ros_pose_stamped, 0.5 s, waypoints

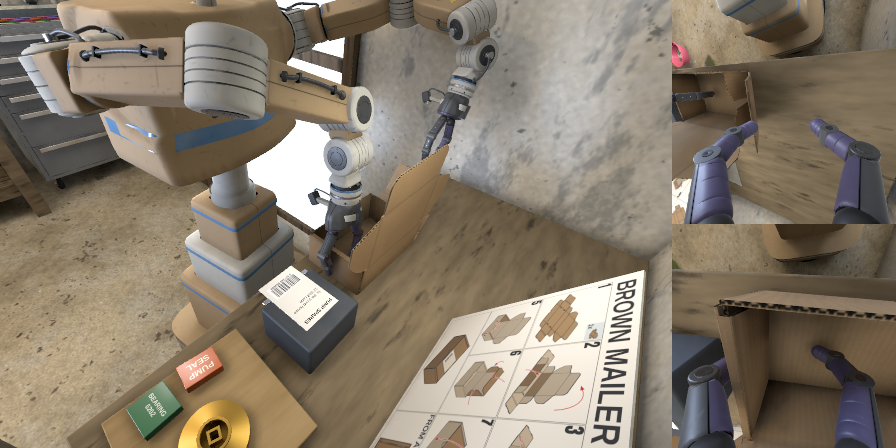R 423 -99 863, 9 -12 -99, 15 98 -10, 62, tips 0 -38 146, 0 41 147. L 480 237 986, -7 -37 -93, 16 91 -38, 61, tips 0 39 146, 0 -38 147. Base. Camera 622 -509 1357, -36 67 -65, 85 52 7
right_pose: {position: {x: 0.4229, y: -0.0987, z: 0.8634}, orientation: {x: 0.074, y: 0.994, z: -0.056, w: 0.050}}
right_gripper: {position: 0.0619}
right_thumb: {thumb_x: 0.0000, thumb_y: -0.0380, thumb_z: 0.1460}
right_index: {index_x: 0.0000, index_y: 0.0405, index_z: 0.1469}
left_pose: {position: {x: 0.4796, y: 0.2370, z: 0.9861}, orientation: {x: -0.086, y: -0.978, z: 0.192, w: 0.018}}
left_gripper: {position: 0.0608}
left_thumb: {thumb_x: 0.0000, thumb_y: 0.0389, thumb_z: 0.1461}
left_index: {index_x: 0.0000, index_y: -0.0385, index_z: 0.1466}
base: {forward: 0.0000, left: 0.0000, turn_left: 0.000}

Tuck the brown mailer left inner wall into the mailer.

right_pose: {position: {x: 0.4206, y: -0.1008, z: 0.8547}, orientation: {x: 0.072, y: 0.994, z: -0.073, w: 0.047}}
right_gripper: {position: 0.0466}
right_thumb: {thumb_x: 0.0000, thumb_y: -0.0291, thumb_z: 0.1447}
right_index: {index_x: 0.0000, index_y: 0.0302, index_z: 0.1480}
left_pose: {position: {x: 0.4780, y: 0.2170, z: 0.9403}, orientation: {x: -0.089, y: -0.965, z: 0.245, w: 0.026}}
left_gripper: {position: 0.0604}
left_thumb: {thumb_x: 0.0000, thumb_y: 0.0396, thumb_z: 0.1461}
left_index: {index_x: 0.0000, index_y: -0.0389, index_z: 0.1465}
base: {forward: 0.0000, left: -0.0001, turn_left: 0.000}
